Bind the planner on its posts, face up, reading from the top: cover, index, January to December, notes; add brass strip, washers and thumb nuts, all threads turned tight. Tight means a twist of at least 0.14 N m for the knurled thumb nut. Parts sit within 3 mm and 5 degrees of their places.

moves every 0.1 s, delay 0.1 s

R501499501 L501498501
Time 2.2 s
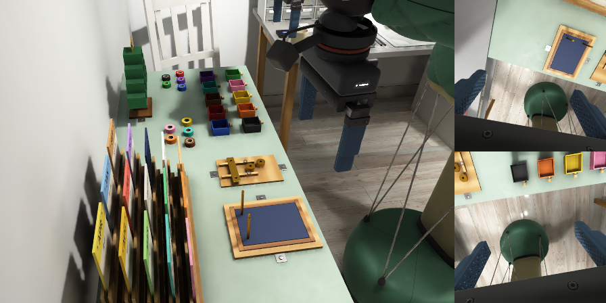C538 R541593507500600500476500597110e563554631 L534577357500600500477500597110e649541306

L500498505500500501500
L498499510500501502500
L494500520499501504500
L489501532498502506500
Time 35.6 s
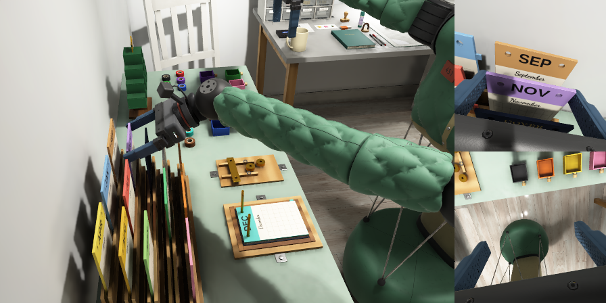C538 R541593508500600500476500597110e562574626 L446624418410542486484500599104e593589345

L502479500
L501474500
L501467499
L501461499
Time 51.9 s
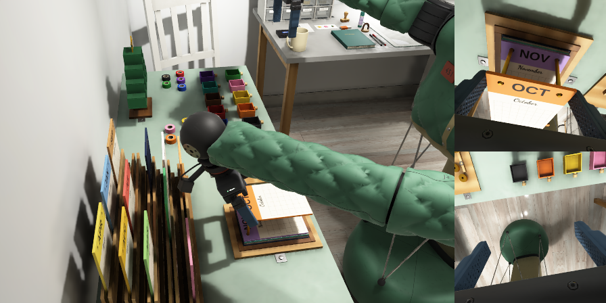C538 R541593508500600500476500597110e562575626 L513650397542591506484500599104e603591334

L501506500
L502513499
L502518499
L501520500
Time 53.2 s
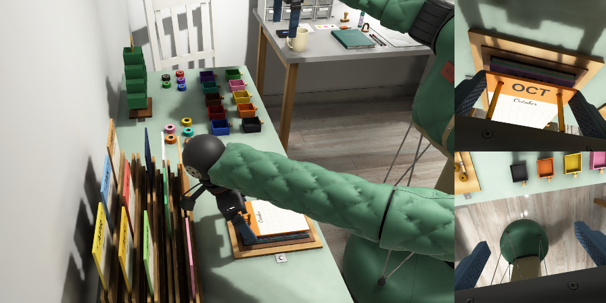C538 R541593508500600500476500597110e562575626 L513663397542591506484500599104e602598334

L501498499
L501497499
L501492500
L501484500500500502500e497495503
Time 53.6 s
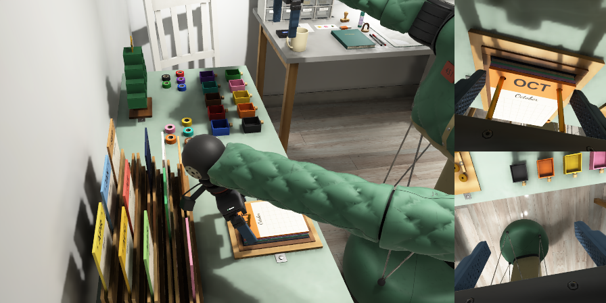C538 R541593508500600500476500597110e562575626 L513663396542591506484500599110e602598334

L502470500499500507500e503484498
L501459500498500512500
L496456502498500515500
L488458503497500518500
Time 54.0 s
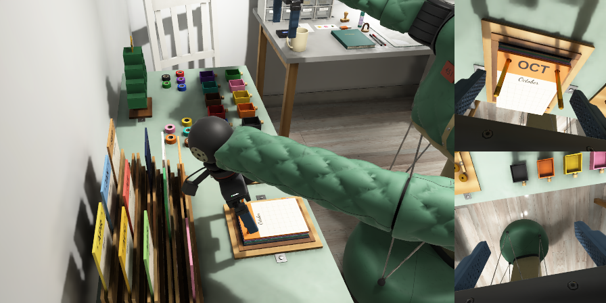C538 R541593508500600500476500597110e562575626 L513650397530595505484500599110e607589330

L479467505497500519500
L473475507497500519500
L469483508497500519500
L467485509497500519500e491494509
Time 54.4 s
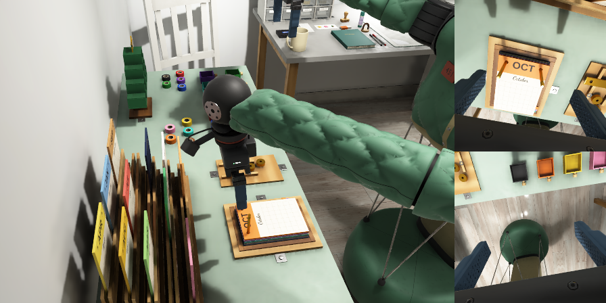C538 R541593508500600500476500597110e562575626 L505638399507600501484500599110e608584330

L466485510497500519500
L466484511496500520500
L466485510496500520500
L465484510497500520500
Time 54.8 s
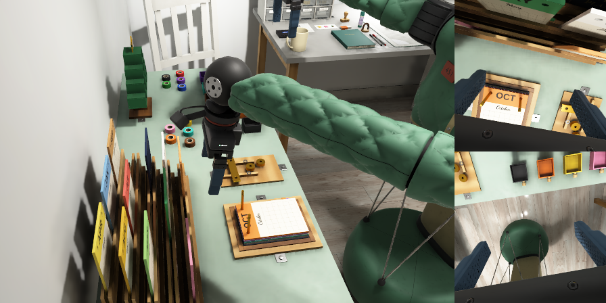C538 R541593508500600500476500597110e562574626 L490632403479598497484500599110e606581332

L466485509497500519500
L466484510497500520500
L466484510497500520500
L467484509497500519500
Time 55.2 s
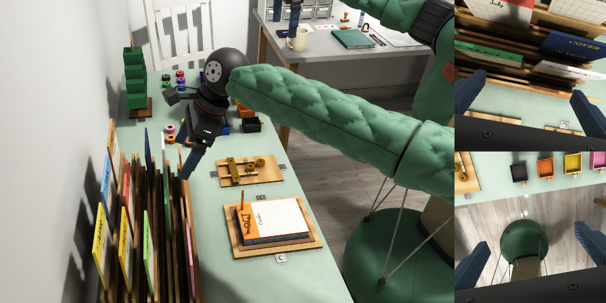C538 R541593508500600500476500597110e562574626 L475626408452587493484500599110e603580336

L466483509496500520500
L466483509496500520500
L467483509497500520500
L468483509497500519500
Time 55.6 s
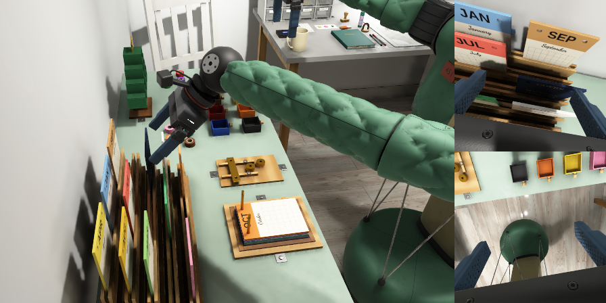C538 R541593508500600500476500597110e562574626 L460619412430570489484500599110e599580340

L471484508497500518500
L474485508497500517500
L481489506498500513500
L489493503499500508500
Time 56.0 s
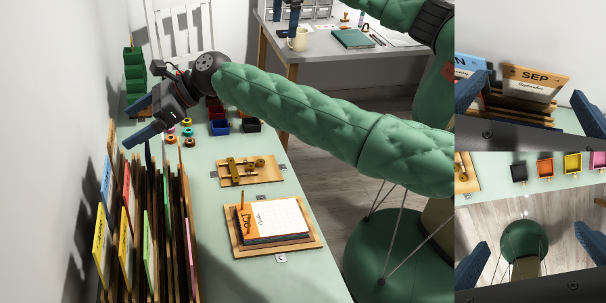C538 R541593508500600500476500597110e562574626 L446612416414549486484500599110e594583345

L496495501
hold
hold
hold
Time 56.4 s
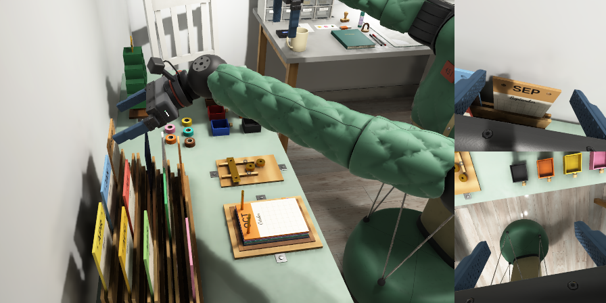C538 R541593508500600500476500597110e562574626 L443611418411543486484500599110e592585346

L499501498
L495503498
L492507498
L491511498
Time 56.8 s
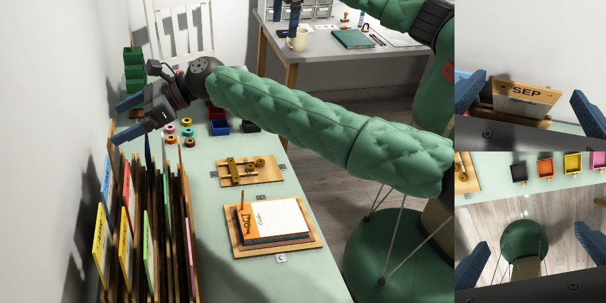C538 R541593508500600500476500597110e562574626 L441612417411543486484500599110e592585347

L492514497500500501500e492510509
L495514498
L498510499
L499507500
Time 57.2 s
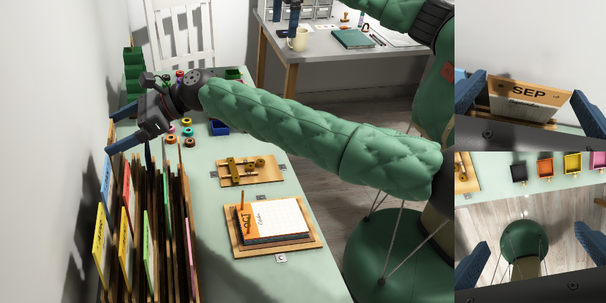C538 R541593508500600500476500597110e562575626 L438618417410542486484500599110e590588349

hold
hold
L502498499
hold
hold
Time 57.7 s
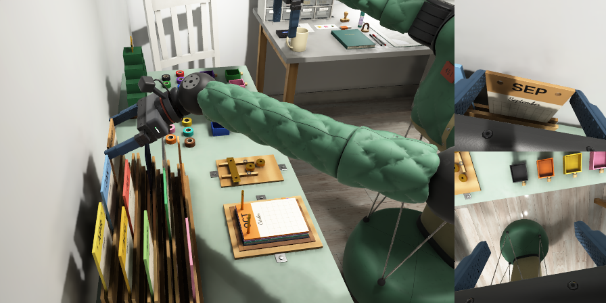C538 R541593508500600500476500597110e562575626 L438620417410542486484500599110e590589349

hold
L501498499500500500490
hold
hold
hold
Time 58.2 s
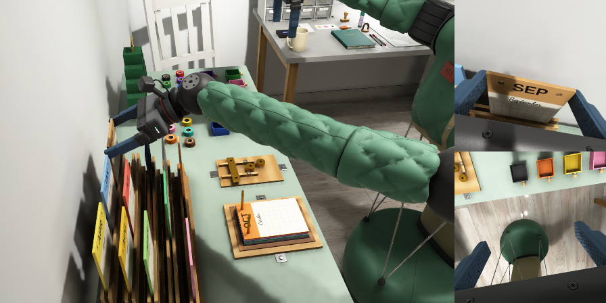C538 R541593508500600500476500597110e562575626 L437620417410542486484500599104e590589349

L502495500
L502489500
L501481499
L501476499
L502470500
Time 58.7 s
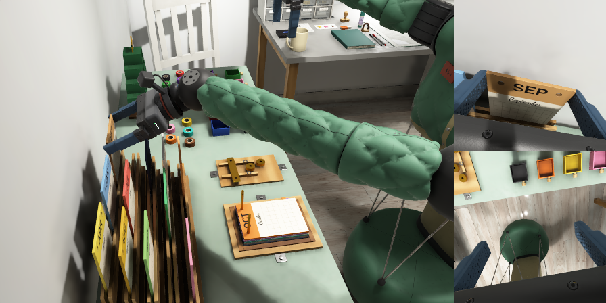C538 R541593508500600500476500597110e562575626 L437616417410542486484500599104e590587349

L502463500
L502455499
L501449499
L503446499500500498500
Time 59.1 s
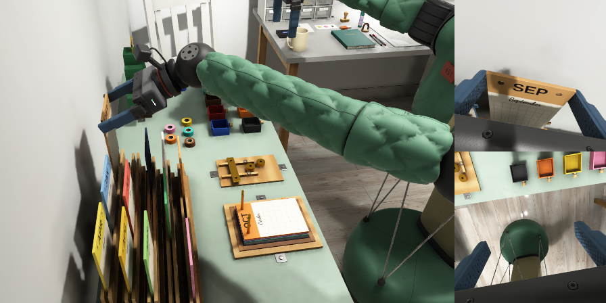C538 R541593508500600500476500597110e562575626 L438601417410542486484500599104e590579350

L506447498501500495500
L510460497502500490500
L514480496503500485500
L516496495503500482500
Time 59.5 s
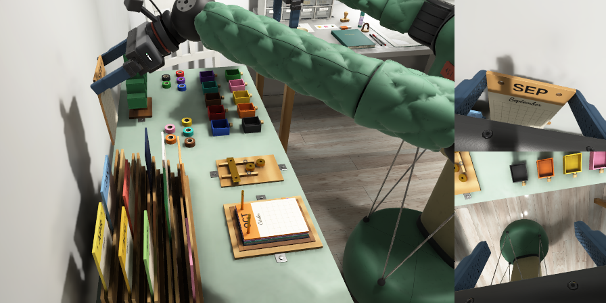C538 R541593508500600500476500597110e562575626 L439581416414549487485500599104e592568353

L516502495503500481500
L518503495503500481500
L519503495503500481500
L522507494503500481500
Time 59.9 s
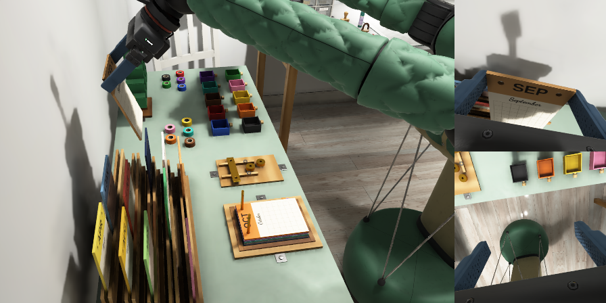C538 R541593508500600500476500597110e562575626 L446581414431571489485500599104e591563355

L526512494504499481500
L530519492504499481500
L535526490503500481500
L539533489503500481500
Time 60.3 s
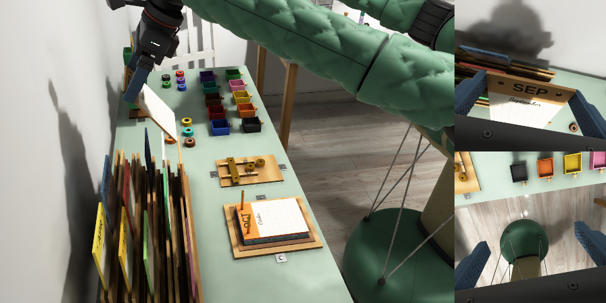C538 R541593508500600500476500597110e562575626 L456587412454588493484500599104e591563356

L542537489503500481500
L542538489503500482500
L544540488503500482500
L543539489503500483500
